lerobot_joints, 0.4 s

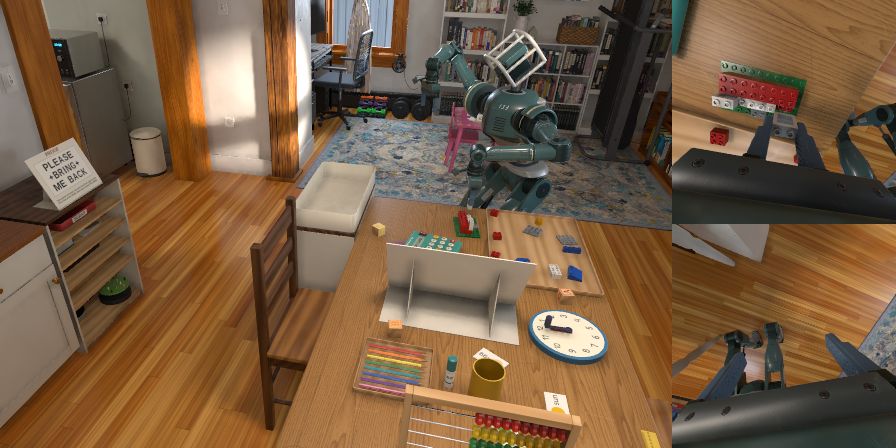R joints -7 129 31 122 -47 84 -136, 321 -266 1054, 0 0 -100, 0 -100 0, 110. L joints 95 67 -101 99 -89 84 5, 451 367 845, -1 0 -100, -45 -89 0, 31. Torso joints 303. Base. Camera 1613 1900 1768, -30 -82 -49, -94 34 1
{"right_j1.pos": -7.5, "right_j2.pos": 129.2, "right_j3.pos": 30.9, "right_j4.pos": 122.3, "right_j5.pos": -46.9, "right_j6.pos": 84.5, "right_j7.pos": -136.3, "right_grip.pos": 100, "left_j1.pos": 95.0, "left_j2.pos": 67.0, "left_j3.pos": -100.8, "left_j4.pos": 99.1, "left_j5.pos": -88.9, "left_j6.pos": 84.1, "left_j7.pos": 4.9, "left_grip.pos": 28, "t1.pos": 302.6, "forward.pos": 0.0, "left.pos": 0.0, "turn_left.pos": 0.0}

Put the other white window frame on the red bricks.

{"right_j1.pos": -7.5, "right_j2.pos": 129.2, "right_j3.pos": 30.9, "right_j4.pos": 122.3, "right_j5.pos": -46.9, "right_j6.pos": 84.5, "right_j7.pos": -136.3, "right_grip.pos": 100, "left_j1.pos": 91.7, "left_j2.pos": 66.5, "left_j3.pos": -101.7, "left_j4.pos": 98.6, "left_j5.pos": -90.7, "left_j6.pos": 80.3, "left_j7.pos": 5.4, "left_grip.pos": 18, "t1.pos": 302.6, "forward.pos": 0.2, "left.pos": 0.1, "turn_left.pos": 0.0}
